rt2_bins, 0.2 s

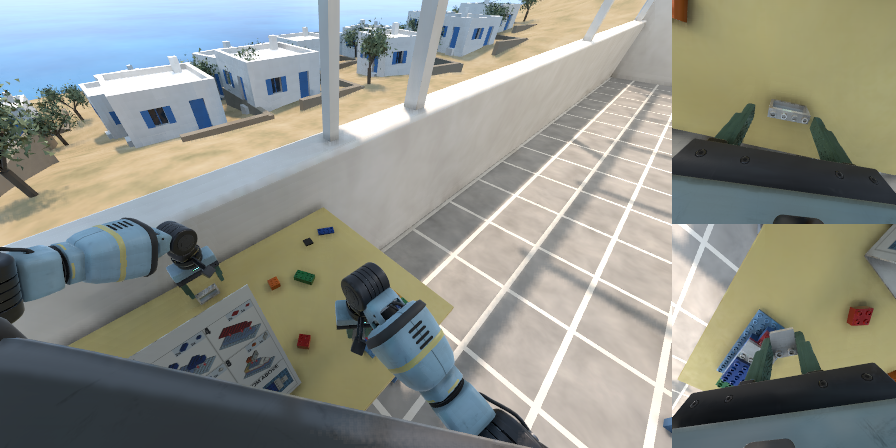R 381 9 93, 1 0 -100, -25 97 0, 31. L 451 473 64, 0 0 -100, -81 58 0, 78. Base. Head 10 44. Camera 108 15 717, 71 13 -69, 18 -98 0

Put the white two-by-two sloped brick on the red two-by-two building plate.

0 137 122 129 128 128 66 254 128 128 128 128 128 128 74 128 128 128 128 128
